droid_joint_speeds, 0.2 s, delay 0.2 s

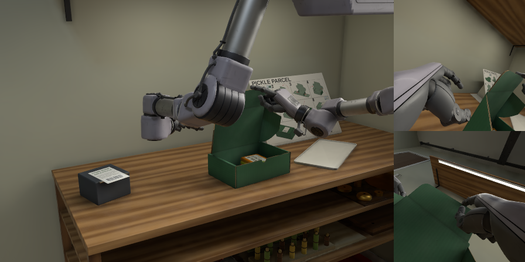R joints -20 0 92 143 -48 -152, 414 -60 231, 90 37 -25, 16 25 95, 0, tips 33 78 95, 27 116 119, 5 40 64, -11 37 59, -27 36 54. L joints -5 23 89 108 -54 -35, 442 181 199, 4 -90 -43, -92 13 -36, 29, tips 15 -16 124, 23 -77 125, 5 -44 74, -11 -40 66, -27 -38 59. Torso joints 611. Base. Camera -658 817 525, 83 -48 -27, -51 -86 -3

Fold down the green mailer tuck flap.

[-0.09, 0.03, -0.12, 0.11, -0.17, -0.15, 1.00, 0.000, 0.000, 0.000, -0.001, -0.011, 0.004, 0.000, 0.000, 0.000, 0.000, 0.000, 0.000, 0.000, 0.000, 0.000, 0.00, 0.00, 0.00, 0.00, 0.00, 0.00, 0.70, 0.000, 0.000, 0.000, 0.000, 0.000, 0.000, 0.000, 0.000, 0.000, 0.000, 0.000, 0.000, 0.000, 0.000, 0.000, 0.000, 0.000, 0.000, 0.00]
